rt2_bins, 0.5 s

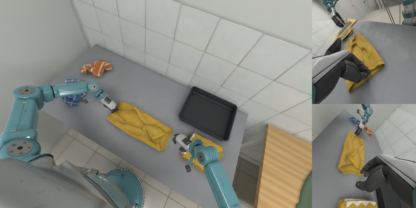R 493 -142 913, 0 0 -100, 34 94 0, 27, tips 16 25 124, 21 68 126, 4 68 125. L 443 333 805, 0 0 -100, -18 98 0, 0, tips 12 -46 122, 23 -48 125, 2 -51 126. Base. Camera 249 -99 1692, 42 23 -88, 60 -80 7

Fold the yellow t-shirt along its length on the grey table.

0 128 128 128 128 128 128 181 128 128 128 128 128 128 128 128 128 137 122 145 129 127 152 174 128 145 129 128 113 129 128 113 129 128 128 128
